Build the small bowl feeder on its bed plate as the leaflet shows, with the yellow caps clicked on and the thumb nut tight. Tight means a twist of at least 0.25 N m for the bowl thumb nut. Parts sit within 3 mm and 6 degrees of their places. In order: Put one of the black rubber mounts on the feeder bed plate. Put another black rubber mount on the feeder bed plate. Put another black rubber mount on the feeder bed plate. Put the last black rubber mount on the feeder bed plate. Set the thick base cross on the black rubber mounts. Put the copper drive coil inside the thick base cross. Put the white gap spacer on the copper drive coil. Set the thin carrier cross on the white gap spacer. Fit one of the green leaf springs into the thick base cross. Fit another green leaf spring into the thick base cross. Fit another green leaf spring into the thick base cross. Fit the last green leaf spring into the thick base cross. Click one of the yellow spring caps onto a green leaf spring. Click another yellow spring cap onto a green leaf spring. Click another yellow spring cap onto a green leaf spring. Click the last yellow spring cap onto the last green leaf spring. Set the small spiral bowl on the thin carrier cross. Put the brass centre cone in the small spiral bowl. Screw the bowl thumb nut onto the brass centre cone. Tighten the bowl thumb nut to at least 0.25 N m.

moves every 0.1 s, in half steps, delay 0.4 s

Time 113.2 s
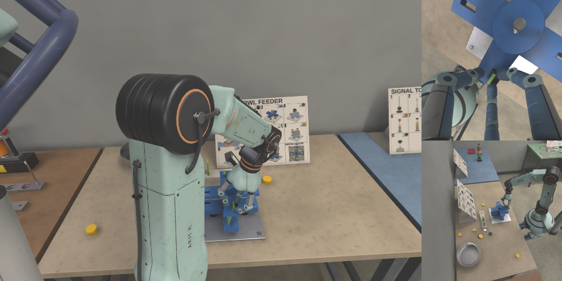C533 R510645383472596499596528504023t500478646i516510645m484510645e483537326

R514428515i500501500m501500500
R511414528500500498500i498499500m503499499
R499422555499500494500
R482440580500500490500
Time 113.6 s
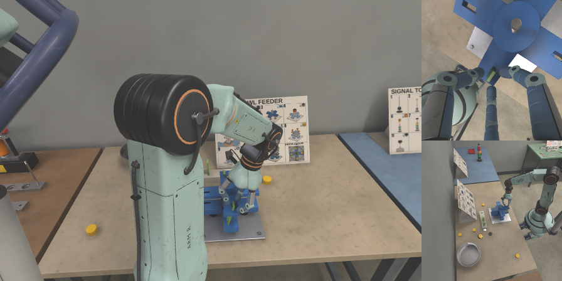C533 R511642383472596499596528504031t500478646i521511647m478512647e482537325

R467468596500500488500
R458488602502500488500
R454496604502500490500
R454500602502502490500
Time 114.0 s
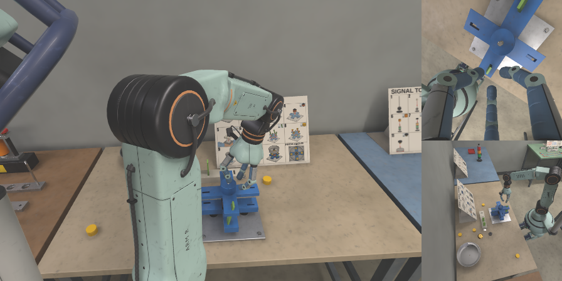C533 R512625392476597499597524504029t500478646i520511647m480512647e481536323

R454502604502502488500
R454502604502500488500
R454506602502500488500
R457516598504500490500
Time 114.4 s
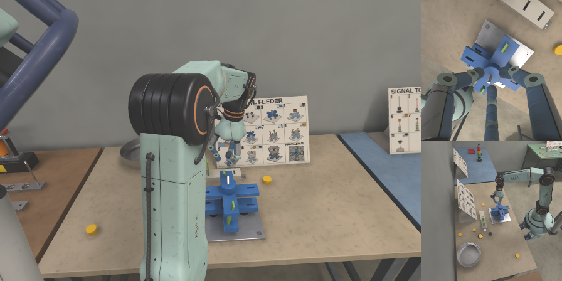C533 R503622414485599498599515504029t500478646i520511647m480511647e484539333

R463536587504500490500
R469558572501500492500
R477576549501500494500
R487584530
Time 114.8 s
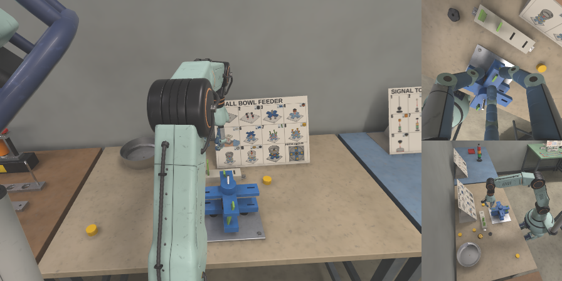C533 R494623436494600499600506504029t500478646i520511647m480511647e485547350

R496568513
R499550504
R500528500
hold
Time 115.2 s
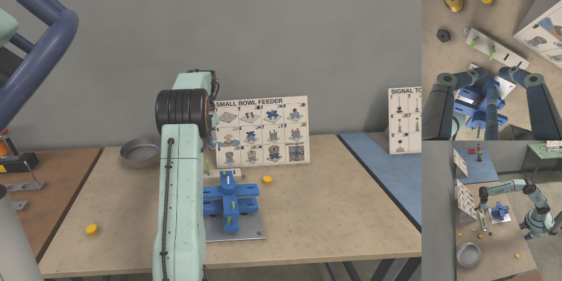C533 R488636450500600499600500504029t500478646i520511647m480511647e483557364

hold
hold
R500522500502500498500
R500544500
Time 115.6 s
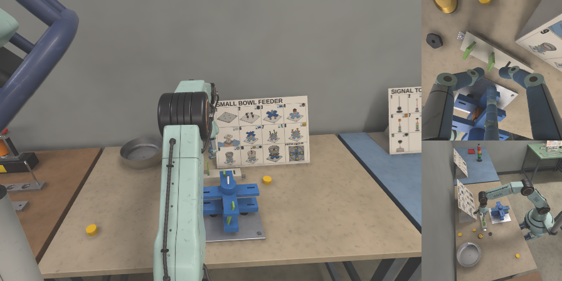C533 R488646451500600499600500504029t500478646i520511647m480511647e483560367

R500548500
R500540500
R500524498
hold
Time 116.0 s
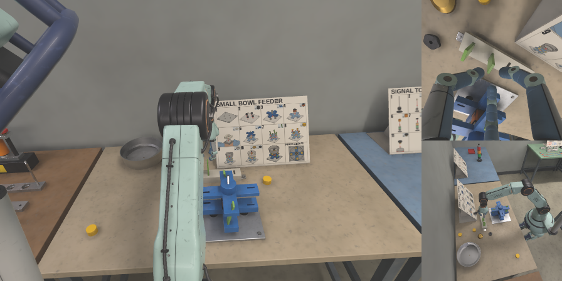C533 R488649451500600500600500504029t500478646i520511647m480511647e483560367

hold
hold
Rt500505500i495497500m504498500
hold
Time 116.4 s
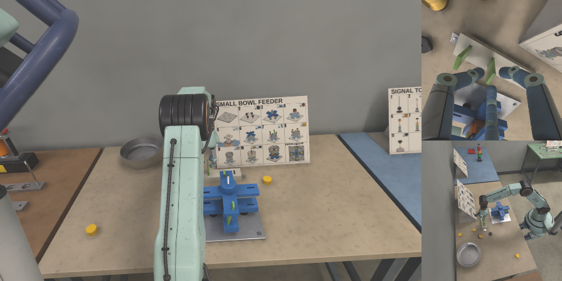C533 R488656451500600500600500504029t500478646i520511647m480511647e483562369

Rt500505500i495497499m504498500
Rt500505500i494497499m504497500
Rt500505500m504497500
Rt500505500i496498500m504497500
Rt500505500i496498500m505498500
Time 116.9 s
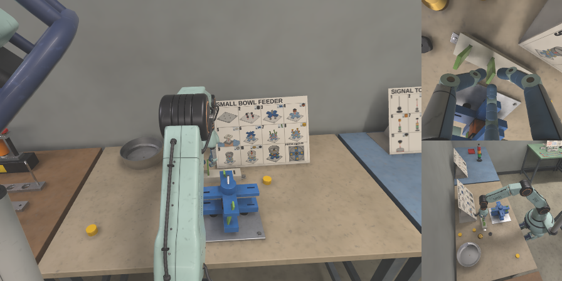C533 R488656451500600500600500504020t500482646i516509647m483510647e483562369

Rt500499500i501500500m505498500
Rt500504498i496497497m505497497
Rt500511494i488492492m511492492
Rt500517490i481488487m517489487
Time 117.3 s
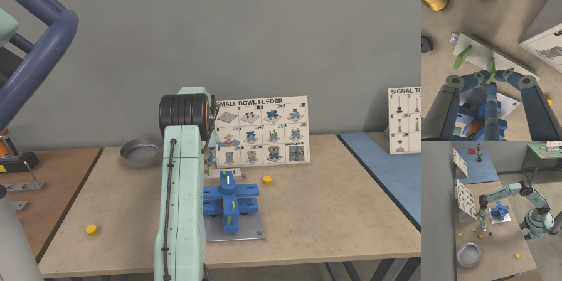C533 R488655451500600500600500504010t500487647i511507647m487507647e483562369

Rt500518490i483488488m515489489
Rt500515492i489490492m510491493
Rt500512494i493491495m506492495
hold
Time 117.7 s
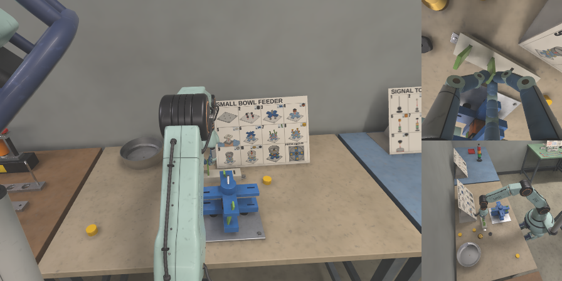C533 R488656451500600500600500504003t500488646i506506644m493506645e483562369

Rt500513493
Ri493490494m506491495
R500496500
R500480500
R500462500
R500448500t500514492i494490494m505491495
R500436500
R500416498500498500500
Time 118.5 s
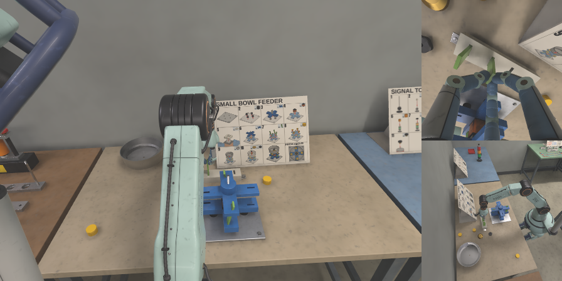C533 R488655451500600500600500504002t500488646i506505644m493505644e483562369

R503404494500496500500t500515492i495489495m505491496
R510396488498486500500
R522406477494474499500t500517490i494488493m506490494
R537430464492458501500t500518489i492487492m508488493
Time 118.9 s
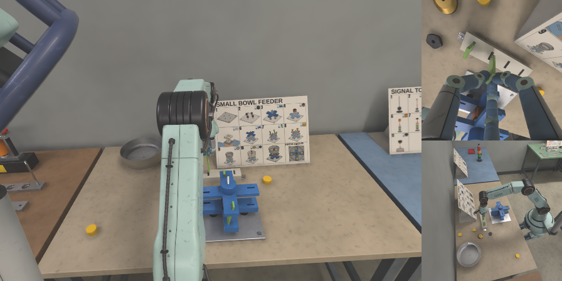C533 R488642451500600501600500504002t500488646i506505644m493505644e483559366

R547460451489444502500t500520488i490485490m510487491
R552480446489436502500t500518489
R552494446489434504500m509487492
R554500446489434504500i491485491
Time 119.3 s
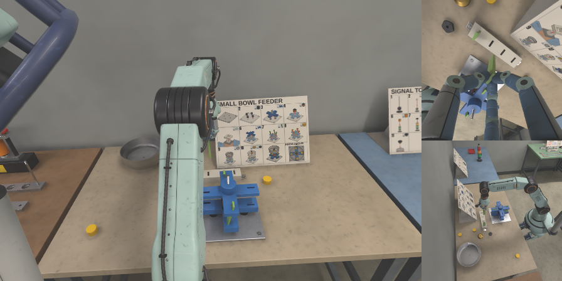C533 R492621447500600499598500519002t500488646i506505644m493505644e483555362

R554502446489434506500
R554502444488434508500
R554500444490436509500
R552500446490436509500t500519489m507487493
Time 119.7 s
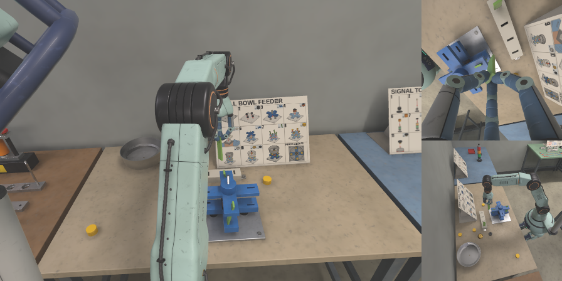C533 R503617435499600491579506561002t500488646i506504644m493504644e486551356

R552502446490436510500
R549506450490440510500i492485492
R542512454490448509500
R526522468495468505500
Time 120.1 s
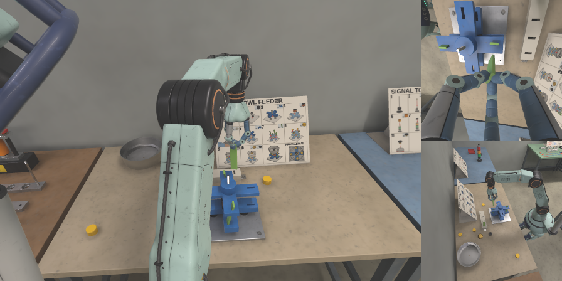C533 R514618423499599484540515590002t500488646i506504644m493504644e489547350

R511530482497486504500
R504522490t500517490i496487494m503489495
R500508498t500515492i498490496m501491497
hold
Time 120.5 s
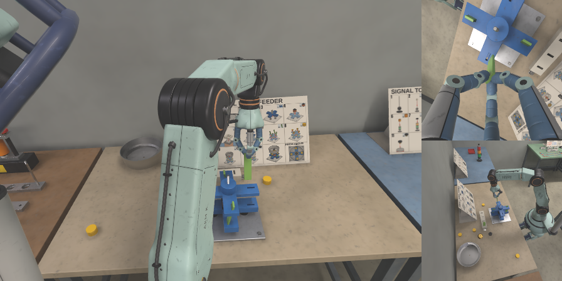C533 R524619412499597478500522597002t500488646i506504644m493504644e491546347

Rt500516491
R500500500498498500500t500517490
R501504504496496497500
R501506508494494497500
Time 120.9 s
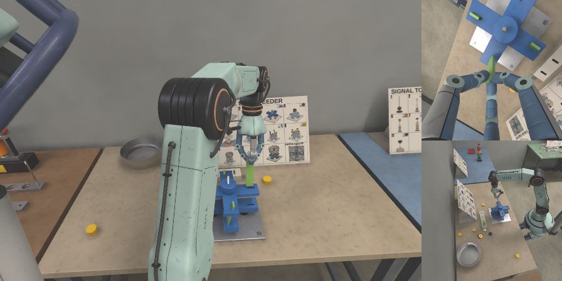C533 R525623410499597477496523597002t500488646i506504644m493504644e491545346

R501504506494496499500
hold
R502504500
R502508498
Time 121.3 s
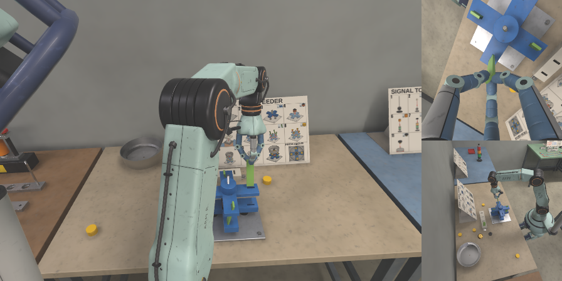C533 R525624411500597475494525597002t500488646i506504644m493504645e491546347

R502510500
R502510498
R501520494
R499532492
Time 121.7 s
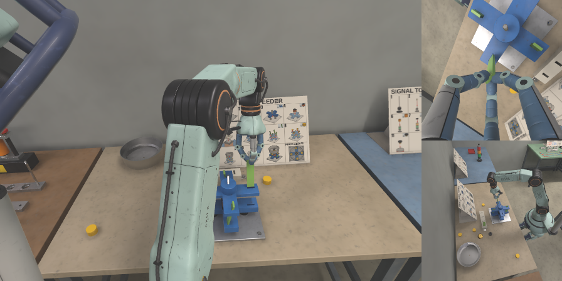C533 R525625411501596473493527596002t500488646i506504644m493504645e492547349

R500542490
R502546488
R502546488i496489495m503491496
R500544490
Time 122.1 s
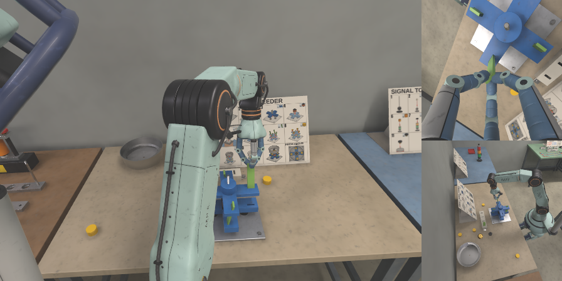C533 R525628410501596473493527596002t500488646i506504644m492504645e492547349

R499536492
R501528492t500516491i497490496m502491497
R501524494
R501522496t500517491
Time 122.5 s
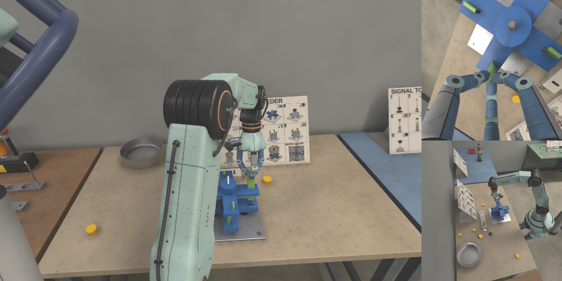C533 R526638408501596473493527596002t500488646i506504644m493504645e492547350

R501514496
hold
hold
hold
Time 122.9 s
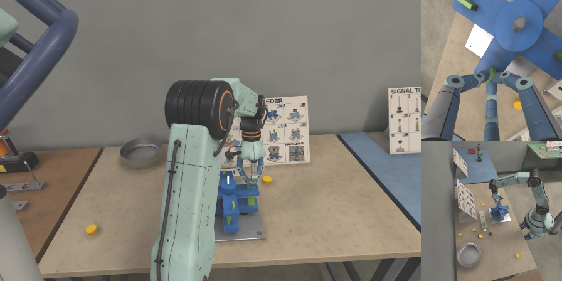C533 R526644406501596473493527596002t500488646i506504644m492504645e493548351

Rt500509495i498495498m501496498
Rt500500499i499500500m501500500
Rt500498500i502501500m498501500
Rt500496500i504502500m496502500
Rt500492500i511505501m491505501
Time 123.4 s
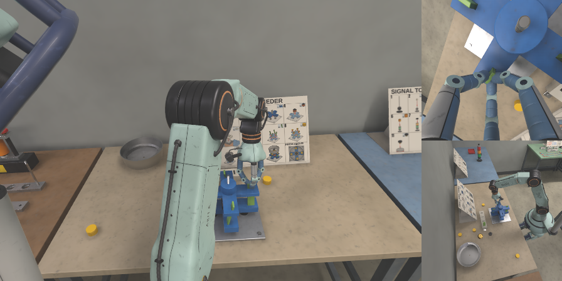C533 R526646406501596473493527596002t500488646i506504645m492504645e493548351

Rt500492500i513506502m488506502
Rt500496500i514506502m488506502
Ri511505502m490506502
R499492504i509505502m492505502
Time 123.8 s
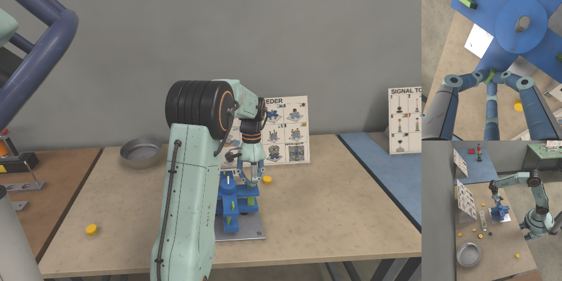C533 R526646406501596473493527596007t500485647i507506644m491505644e493548351

R498472510
R486460520502490502500i501501501m498502501
R465460537505472507500i496498500m504498500
R443472549508456512500i494497500m505497500
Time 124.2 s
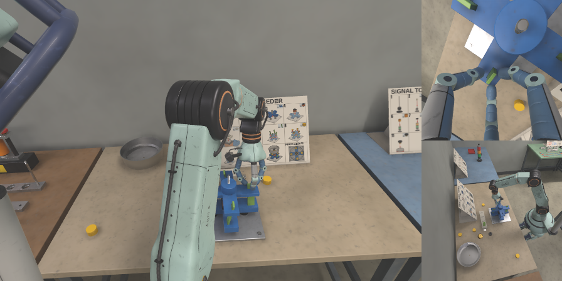C533 R526645406501596473493527596028t500478647i519510645m480511646e493548351

R432488555510446514500
R425496556510440514500
R423500558510438512500
R425500556512438510500
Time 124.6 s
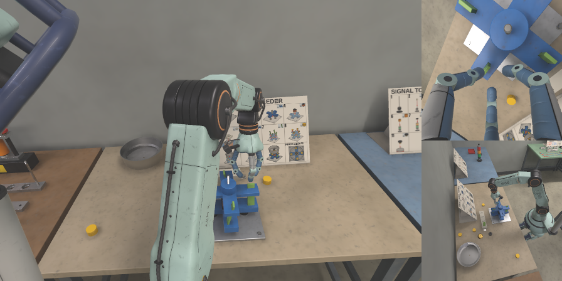C533 R522638411501597475483525595034t500478647i524513647m476514647e491548350

R425500556512438510500
R425500556511438508500
R425500558511438508500
R425500556513438506500
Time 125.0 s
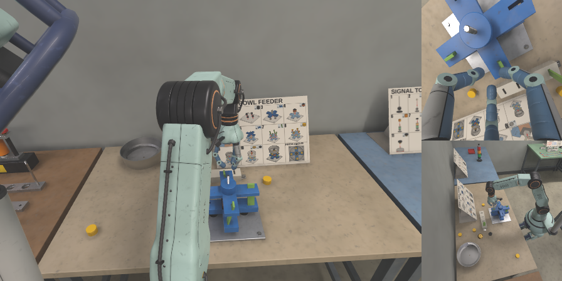C533 R507637423501598482442515580028t500478647i519511647m480511647e487549353

R425500556513438504500
R428508553511442504500
R439526546510450504500
R458538533508464501500
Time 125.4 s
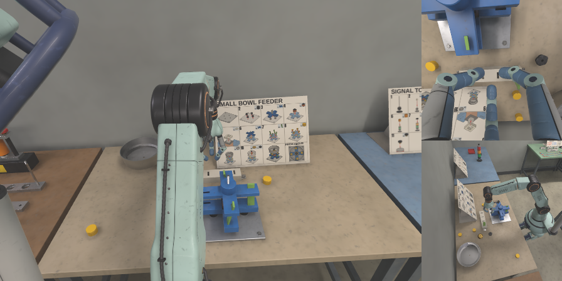C533 R490636436501600491411505546028t500478647i519511647m480511647e483552358

R479542515504484501500
R495532503502496500500
R502516500
hold
